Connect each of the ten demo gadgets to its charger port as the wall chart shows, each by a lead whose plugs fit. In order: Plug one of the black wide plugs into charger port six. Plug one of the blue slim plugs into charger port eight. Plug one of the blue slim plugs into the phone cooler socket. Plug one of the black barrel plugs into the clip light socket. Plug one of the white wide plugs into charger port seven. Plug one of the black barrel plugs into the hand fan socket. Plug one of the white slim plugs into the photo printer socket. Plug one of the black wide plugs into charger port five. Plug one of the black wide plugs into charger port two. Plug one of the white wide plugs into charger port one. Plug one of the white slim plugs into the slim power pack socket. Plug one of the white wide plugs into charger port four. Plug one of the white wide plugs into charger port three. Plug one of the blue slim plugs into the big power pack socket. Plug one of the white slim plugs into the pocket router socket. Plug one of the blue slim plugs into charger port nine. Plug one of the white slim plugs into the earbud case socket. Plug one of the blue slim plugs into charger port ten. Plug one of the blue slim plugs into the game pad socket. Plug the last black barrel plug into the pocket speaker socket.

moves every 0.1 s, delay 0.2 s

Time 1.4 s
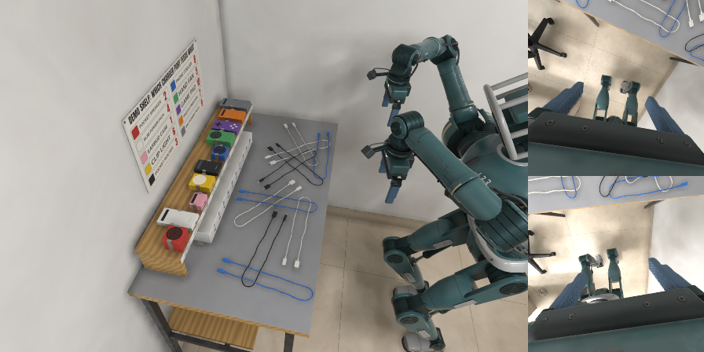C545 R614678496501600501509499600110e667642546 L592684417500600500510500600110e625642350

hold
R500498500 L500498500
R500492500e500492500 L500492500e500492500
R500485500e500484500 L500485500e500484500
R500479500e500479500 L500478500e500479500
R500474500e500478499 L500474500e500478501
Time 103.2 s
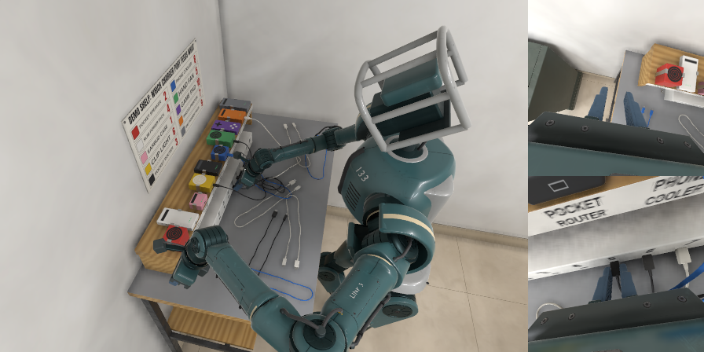C545 R474760488446584511521501598015e574716511 L448700357450586512523500597030e524643293

hold
hold
hold
R500500500
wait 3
R500500500500500500513
hold
hold
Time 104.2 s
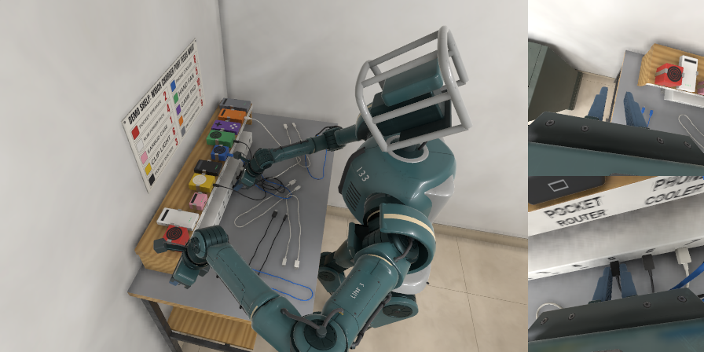C545 R474760488446584511521501598015e574716511 L448700357450586512523500597030e524643293

hold
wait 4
R501500500
hold
hold
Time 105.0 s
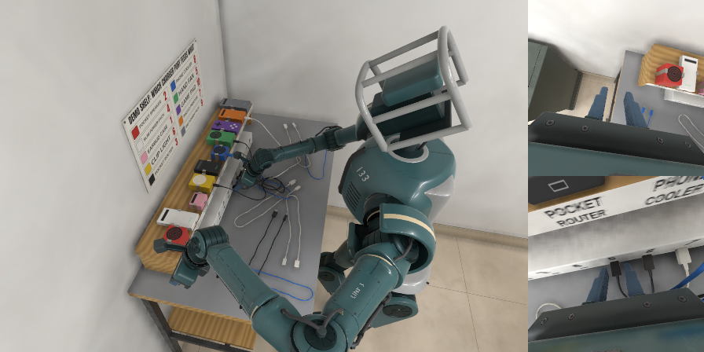C545 R474760488446584511521501598028e574716511 L448700357450586512523500597030e524643293

R501498500 L501501502500501500500
R508486498 L509505514500506500500
R515470497499500499500 L518511529500512500500
R514455500499501497500 L526515541500517500500
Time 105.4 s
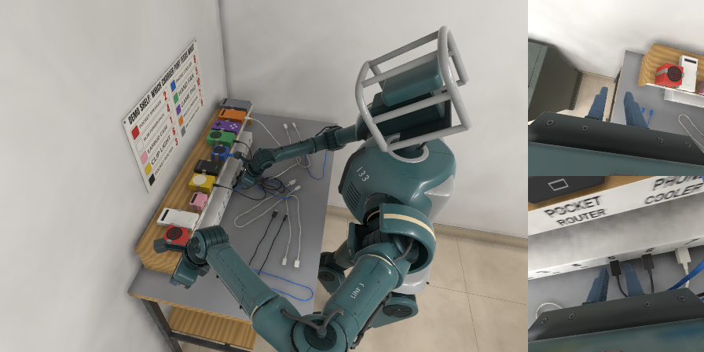C545 R475760488446584511521501598028e575715512 L449700357450586513525500597030e524643293

R508446506499501495500 L530518547500520500500
R504439510499501493500 L531519549500521500500e486497514
R502437511498501492500 L532519549500521500470
R501445510498501493500 L532519549500521499500
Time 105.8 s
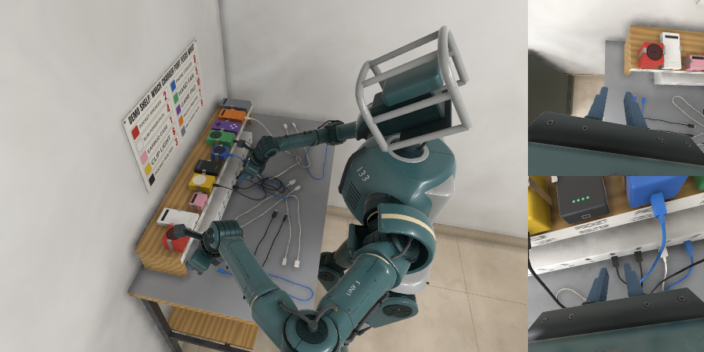C545 R480740489451586511522501598028e572709517 L460707375455586525548500587030e519643297

R501459507499501494500 L532520549500521499500
R500477504 L532520549500521500500e478501530
L532519550500521500500e478500532
L532519550500521500500e478502536
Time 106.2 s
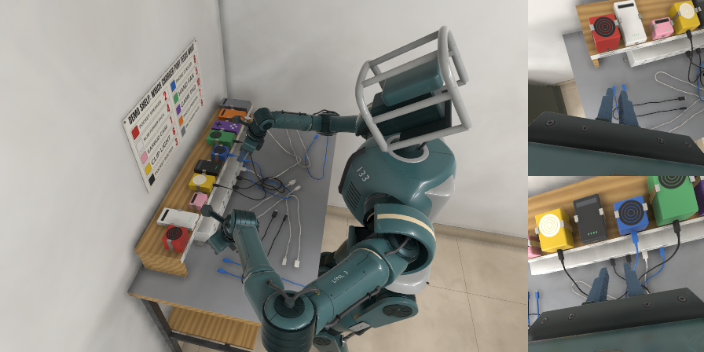C545 R481720492459591510523500597028e564701519 L474715395465586537573500569003e510643308

L531519549500521499500
L531520549500521499500
L531520549500520500500
L532522548500518500500
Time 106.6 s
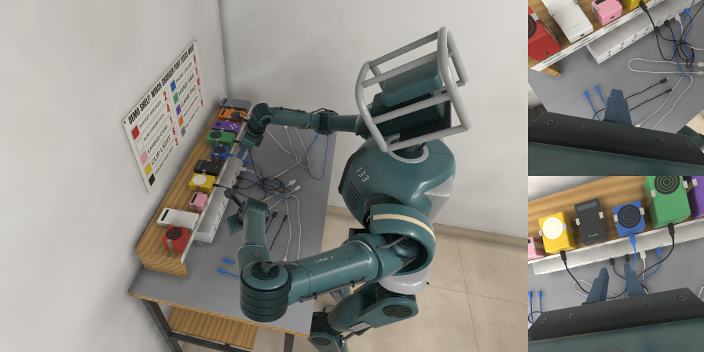C545 R481719493459591510523500597028e564701519 L487723416478587545590500543000e501646325

L531525547500515500500
L530528545500513500500
L529530544500511500500
L528531543501509500500e499524549
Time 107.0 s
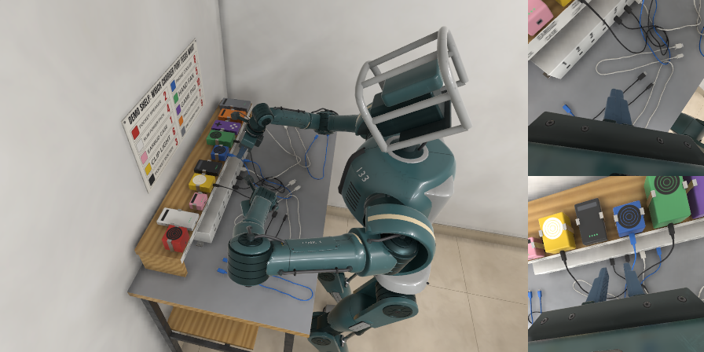C545 R481719493459591510523500597028e564701519 L501733437490587549598500520000e496653346

L526532541501507500500
L519533530500505500500
L511534518500503500500
L504532507
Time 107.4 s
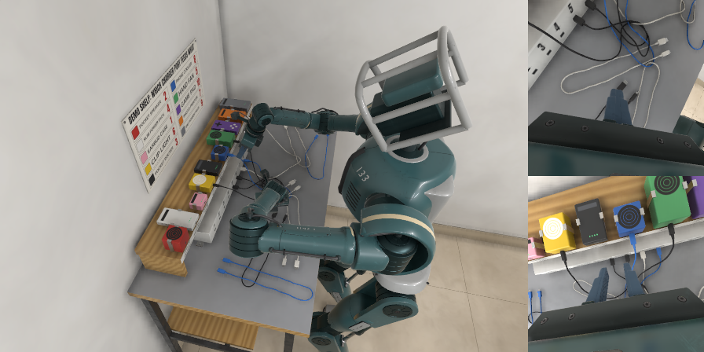C545 R481719493459591510523500597028e564701519 L513747454497587550600500507000e496664365

L501529502500500500540
L500518499500500501540
L500506499500500501540
L499500500500500500532
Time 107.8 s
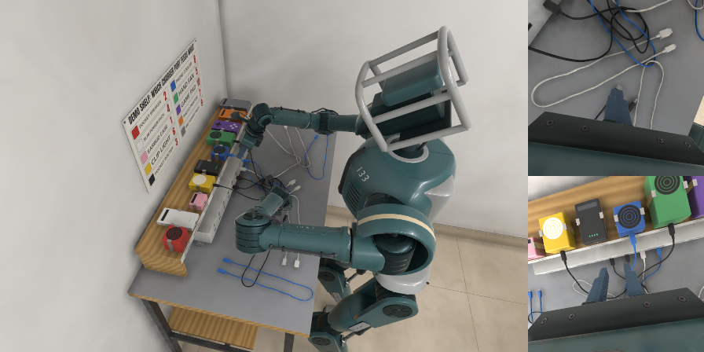C545 R481719493459591510523500597028e564701519 L515760458498587550600500505006e498673368

hold
L500500500
hold
hold
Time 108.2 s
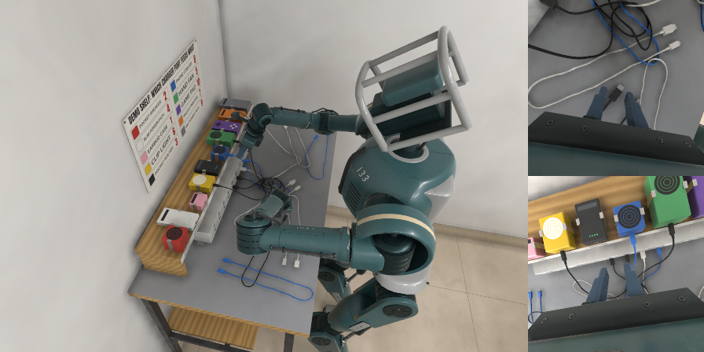C545 R481719493459591510523500597028e564701519 L515760458498587550600500505041e498673368

hold
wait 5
L500505500500502500500
L500509499500503500500
L501511499
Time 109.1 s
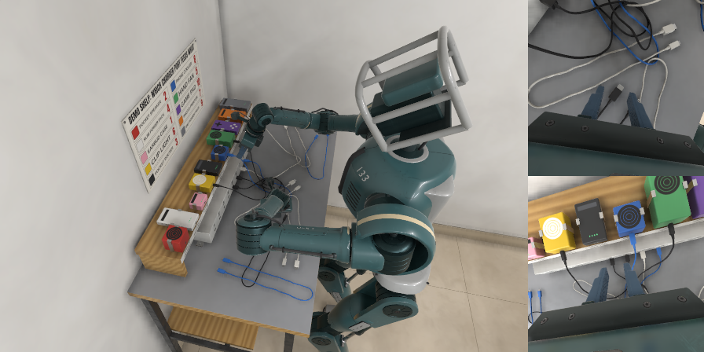C545 R481719493459591510523500597028e564701519 L515761458498587550600500504042e498673368

L501509500500501500500
L500507500
L500506500
L500505500
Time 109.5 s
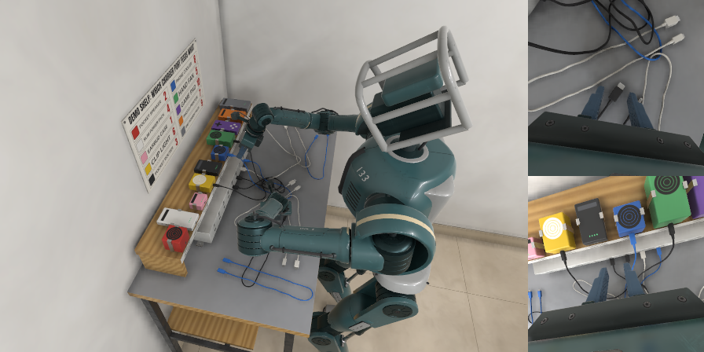C545 R481719493459591510523500597028e564701519 L515764457499587550600500502042e498675369

L500503500
hold
L500502500500500500460
L500502500500500500460
L499502500500500500462
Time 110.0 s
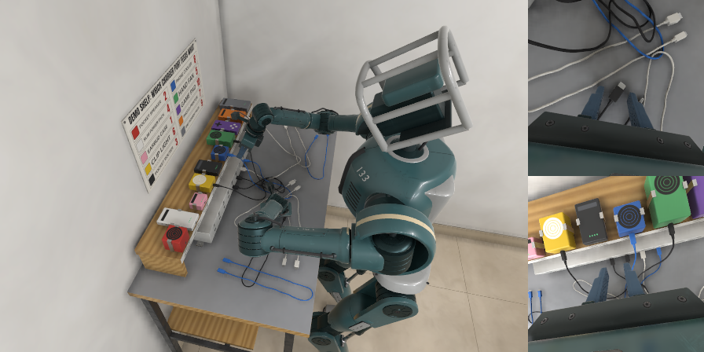C545 R481719493459591510523500597028e564701519 L515765457500586550600500501042e499676369

hold
hold
hold
hold
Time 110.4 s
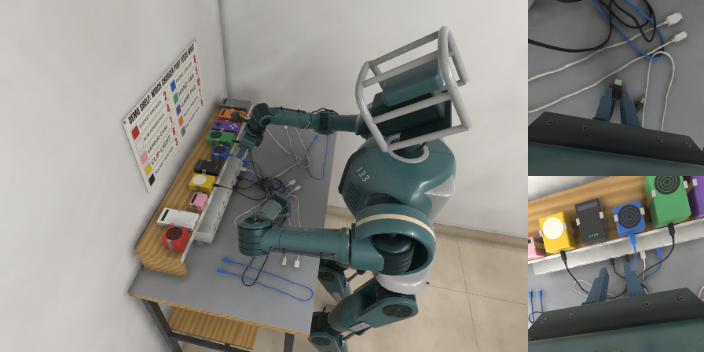C545 R481719493459591510523500597028e564701519 L515765457500586550600500501015e499676369

hold
L498487497499496501500
L494472493499490501500
L486467490500480500500
L480472488500471500500
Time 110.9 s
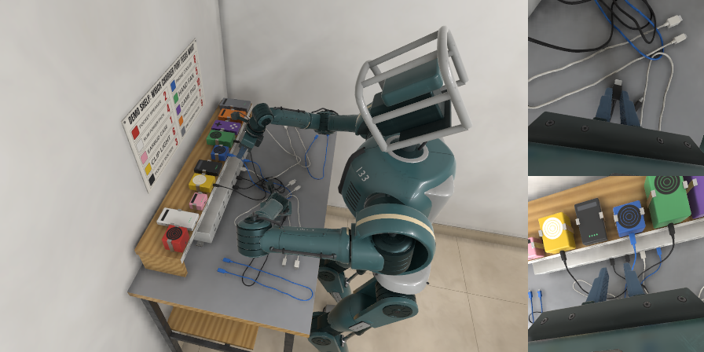C545 R481719493459591510523500597028e564701519 L514760456496587549600501508015e498673367

L477477487500467500500
L476481487500466500500
L474487489500466500500
L473494491500466501500
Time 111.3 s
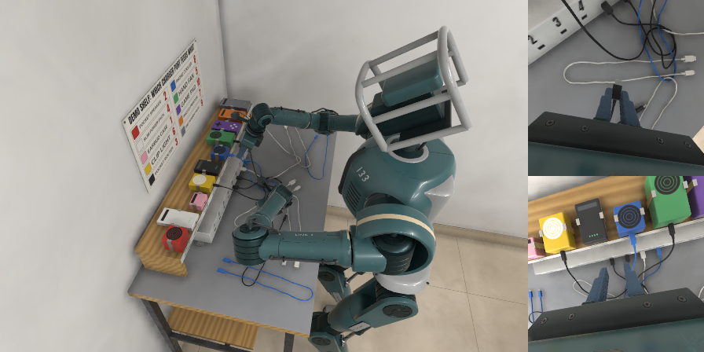C545 R481719493459591510523500597028e564701519 L504750450475587543586500551015e496673361

L470504494500466501500
L469512495501466501500
L468517496500468501500
L468519498500471501500
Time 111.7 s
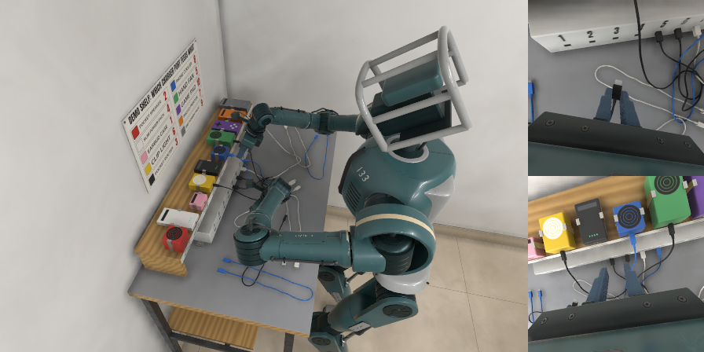C545 R481719493459591510523500597028e564701519 L492750448457587525551500586015e498678365

L470520501500480501500
L472520503500490501500
L473516504
L476511505
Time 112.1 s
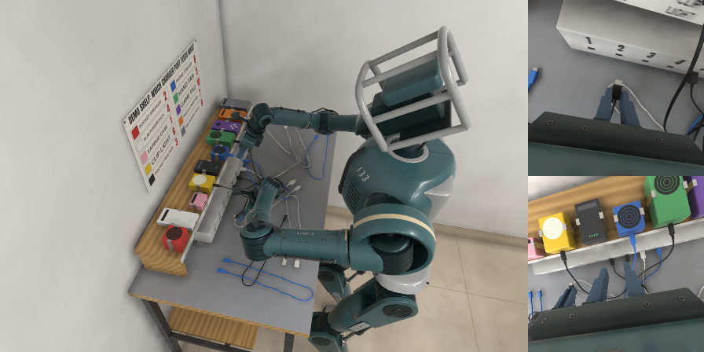C545 R481719493459591510523500597028e564701519 L479759448450586510522501597015e501684372

L486506504
hold
L500500500
hold
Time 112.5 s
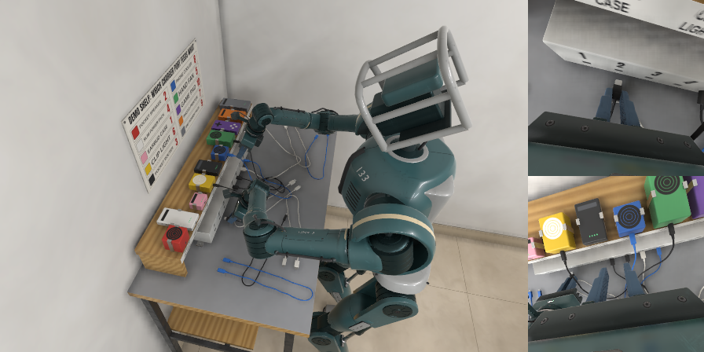C545 R481719493459591510523500597028e564701519 L473762449450586510523501597015e503685374

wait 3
L496498499501499501500
L492497498
L491497499501499501500
L493499501
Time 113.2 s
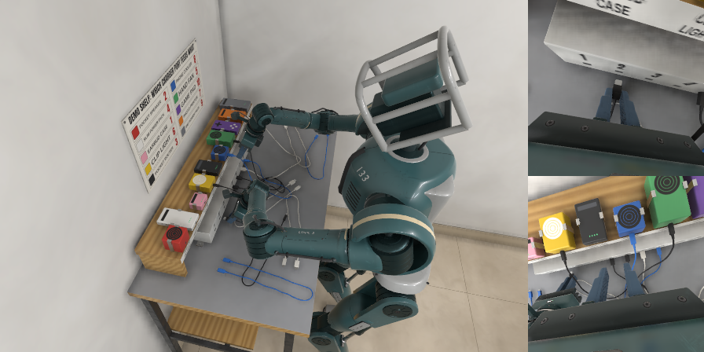C545 R481719493459591510523500597028e564701519 L471761449449586511522501598015e502685373

L495500501
L496500501
L495500501
L494500502
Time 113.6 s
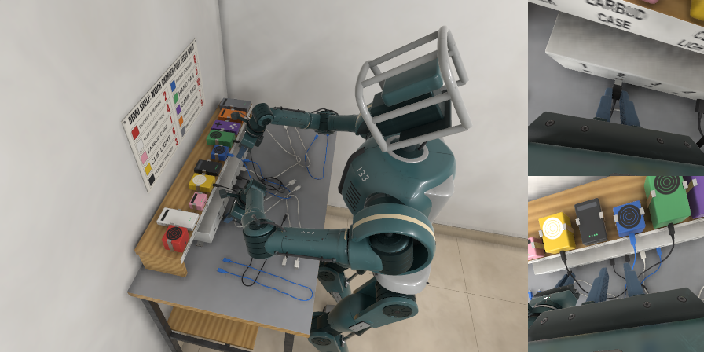C545 R481719493459591510523500597028e564701519 L468761449449585511521500598015e502685374

L493499502
R500500500 L490499502
L489500502
L489500502
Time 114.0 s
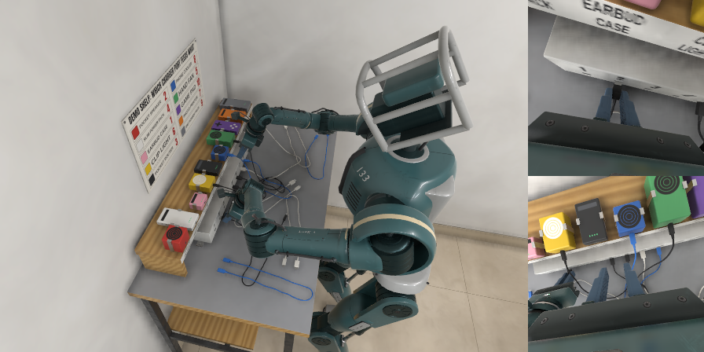C545 R481719492459591510523500597028e564701519 L467761450450586510521500598015e503685375

L489500502
hold
hold
L498499500
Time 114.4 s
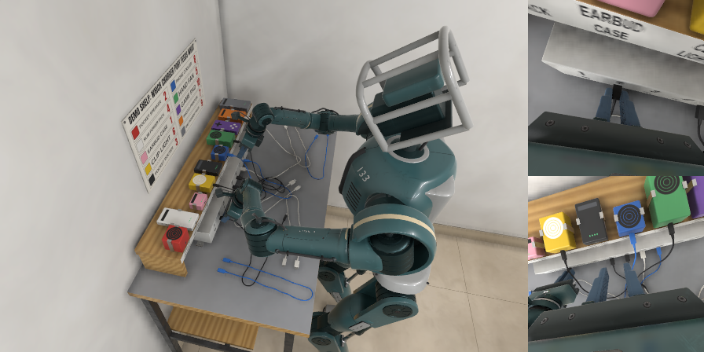C545 R481719492459591510523500597028e564701519 L466761450450586510521501598015e503685375

L502499499
L503499499
hold
hold
hold
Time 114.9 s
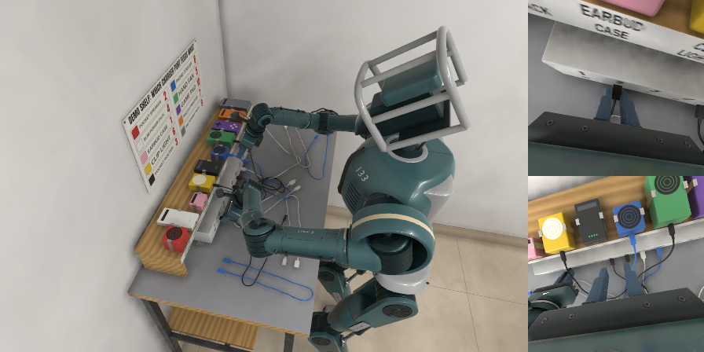C545 R481719493459591510523500597028e564701519 L466761450449585511522500598015e502685374

L500500500500500500500
hold
hold
hold
L501500499500500500513
